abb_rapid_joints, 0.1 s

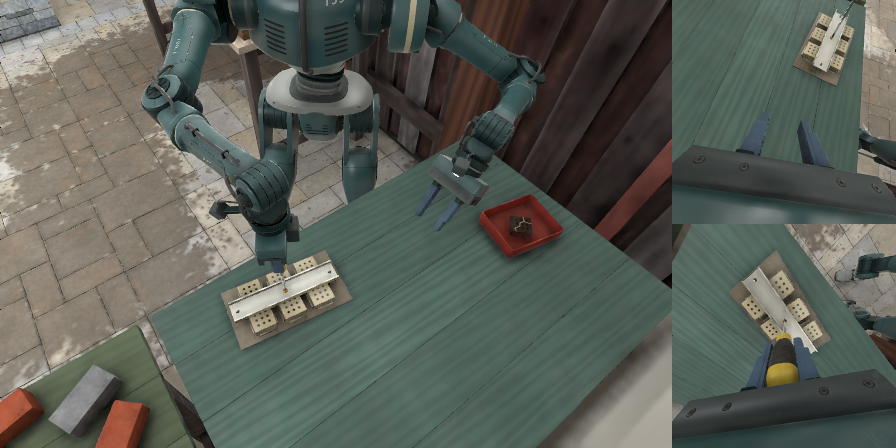R joints 81 2 -73 53 73 -98 -50, 566 -9 165, -1 0 -100, -99 -14 1, 27. L joints -2 61 1 122 -104 67 -19, 425 284 134, 45 -45 -77, -72 -70 -1, 41. Torso joints 425. Base. Camera 964 131 837, -59 -5 -81, -8 100 0
T_ROB_R: MoveAbsJ [81.2,1.8,-73.1,52.8,73.2,-98.2,-49.5], vmax, fine, tool0;
T_ROB_R: g_MoveTo 27.4;
T_ROB_L: MoveAbsJ [-1.5,60.8,0.9,122.1,-103.9,66.7,-18.5], vmax, fine, tool0;
T_ROB_L: g_MoveTo 40.5;
Set_torso [425.0];
Set_base [0.0,0.0,0.0];

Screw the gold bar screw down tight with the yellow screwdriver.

T_ROB_R: MoveAbsJ [79.7,2.1,-71.1,54.0,70.8,-98.8,-19.4], vmax, fine, tool0;
T_ROB_R: g_MoveTo 0.0;
T_ROB_L: MoveAbsJ [-1.4,60.8,0.8,122.0,-103.9,66.8,-18.6], vmax, fine, tool0;
